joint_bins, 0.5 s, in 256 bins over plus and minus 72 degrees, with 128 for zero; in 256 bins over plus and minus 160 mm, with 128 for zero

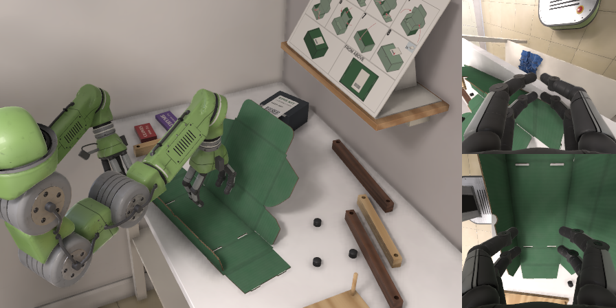R joints -18 10 72 26 54 -139 70, 559 -37 115, 0 1 -100, 100 2 0, 65, tips 19 -41 146, 18 40 146, -18 40 147, -18 -40 146. L joints 23 -16 53 70 103 -158 -29, 442 211 30, 1 -55 -84, -2 84 -55, 5, tips 18 9 147, 18 -12 146, -18 -9 147, -18 10 146. Torso joints 721. Base. Camera -112 -1043 1125, 48 65 -59, 81 -59 0

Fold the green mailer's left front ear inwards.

126 128 105 135 110 154 114 133 128 128 128 128 128 128 128 128 128 128 128 128 128 128 128 128 128 128 127 6 128 128 128 128 129 128 128 128 128 128 128 128 128 128 128 128
